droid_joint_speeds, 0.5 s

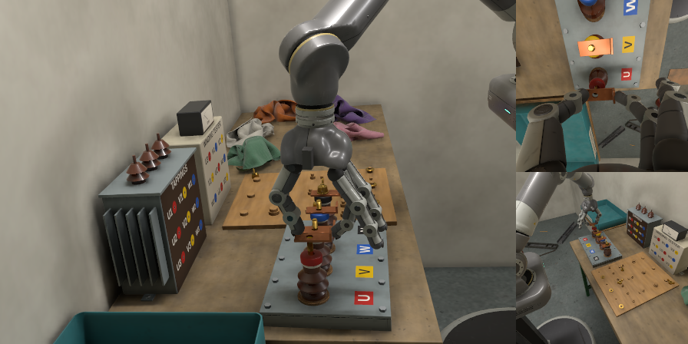R joints -31 50 19 71 -37 70 -136, 576 455 170, 4 1 -100, -98 20 -4, 43, tips 0 -35 176, 30 99 175, 0 32 177, -30 99 175. Torso joints 797. Camera 546 1253 573, 14 -93 -35, -99 -11 -10

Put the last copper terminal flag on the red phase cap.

[0.00, 0.06, -0.01, 0.02, 0.00, -0.10, 0.05, 0.81, 0.000, 0.000, 0.000, 0.000, 0.000, 0.000, 0.000, 0.002, 0.002, 0.000, 0.000, 0.000, 0.000]
